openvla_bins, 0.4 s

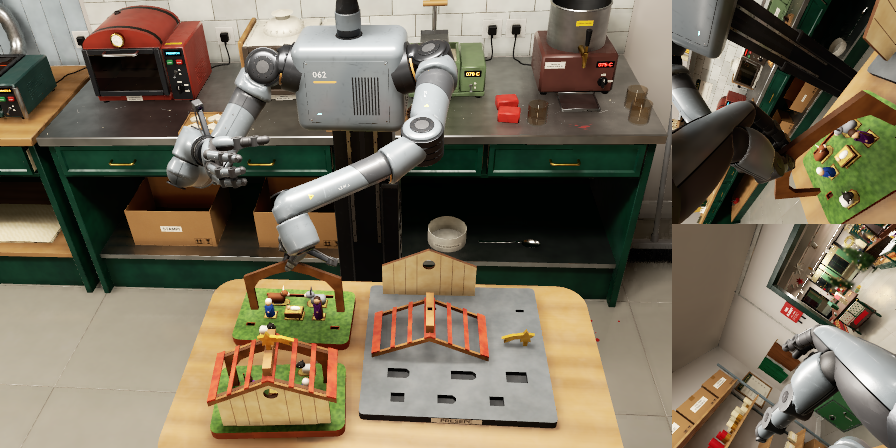R -164 -137 1273, 93 -2 -37, -32 49 -81, 96, tips 17 -13 122, 29 106 123, 6 107 125, -18 107 121. L -109 93 1578, -33 68 66, -15 65 -74, 2, tips 17 -37 123, 24 -56 125, 6 -56 125, -13 -42 57. Base. Camera 1251, -7 -79 -60

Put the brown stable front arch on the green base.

128 128 128 128 128 128 255 128 128 128 128 128 128 128 128 128 128 128 128 117 154 147 128 128 128 0 128 128 128 128 129 127 128 128 128 128 128 128 128 128 128
